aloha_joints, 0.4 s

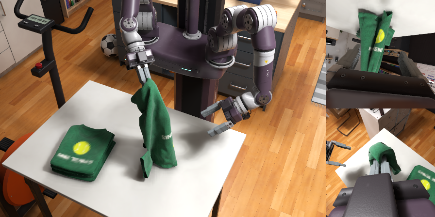R joints -22 19 -13 124 -99 -21 76, 479 67 1175, 49 58 -65, 80 -60 6, 7. L joints 48 32 18 117 -108 -62 14, 392 278 1002, 51 -68 -52, 80 61 -1, 94. Torso joints 744. Base. Camera 1300 578 1984, -63 -35 -69, -47 88 -1
[0.836, 0.563, 0.316, 2.041, -1.882, -1.076, 0.253, 1.00, -0.384, 0.339, -0.224, 2.165, -1.728, -0.369, 1.323, 0.08, 0.744, 0.000, 0.000, 0.000]

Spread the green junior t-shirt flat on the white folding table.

[0.823, 0.590, 0.284, 1.989, -1.939, -1.126, 0.306, 1.00, -0.398, 0.333, -0.221, 2.166, -1.731, -0.366, 1.116, 0.07, 0.744, 0.000, 0.000, 0.000]
